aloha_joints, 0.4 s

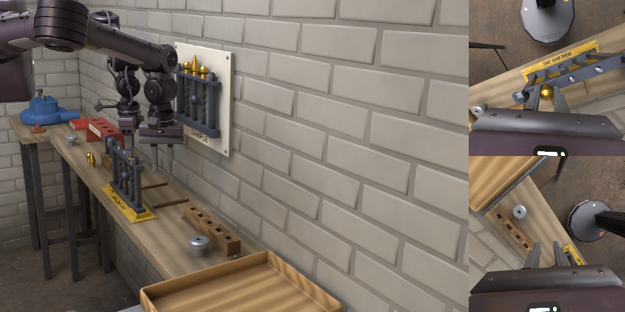R joints 114 66 -128 109 -71 4 61, 431 -340 1040, 0 1 -100, -94 35 1, 26. L joints 92 -4 -105 88 -75 2 164, 390 -92 1012, 0 0 -100, 30 96 0, 25. Torso joints 867. Base. Camera 159 -1477 1458, 37 88 -31, 93 -38 3
[1.602, -0.067, -1.839, 1.532, -1.301, 0.042, 2.870, 0.22, 1.996, 1.148, -2.242, 1.903, -1.247, 0.076, 1.069, 0.24, 0.867, 0.000, 0.000, 0.000]

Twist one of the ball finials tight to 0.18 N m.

[1.712, -0.106, -1.962, 1.556, -1.169, 0.149, 2.112, 0.13, 1.993, 1.147, -2.243, 1.901, -1.244, 0.075, 1.068, 0.24, 0.869, 0.000, 0.000, 0.000]
